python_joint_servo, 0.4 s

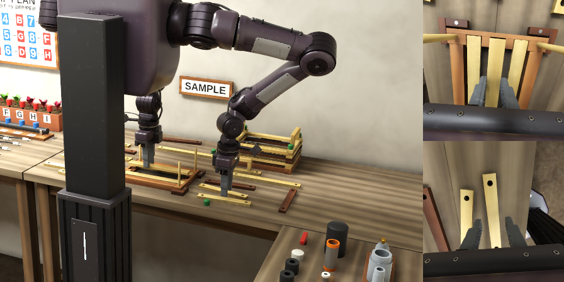R joints 64 72 -123 126 -42 -37 35, 208 -262 842, -1 0 -100, -100 -7 1, 40. L joints 74 17 -120 109 -61 -25 91, 281 42 852, 0 0 -100, 100 2 0, 23. Torso joints 850. Base. Camera -1244 -744 1535, 89 33 -33, 36 -93 4
right.servo_j([1.112, 1.254, -2.143, 2.205, -0.726, -0.650, 0.619])
right.gripper.move(0.040)
left.servo_j([1.298, 0.290, -2.095, 1.899, -1.065, -0.438, 1.585])
left.gripper.move(0.023)
torso.move(0.850)
base.move(0.000, 0.000, 0.000)

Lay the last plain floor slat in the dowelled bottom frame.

right.servo_j([1.111, 1.248, -2.141, 2.207, -0.729, -0.654, 0.628])
left.gripper.move(0.000)
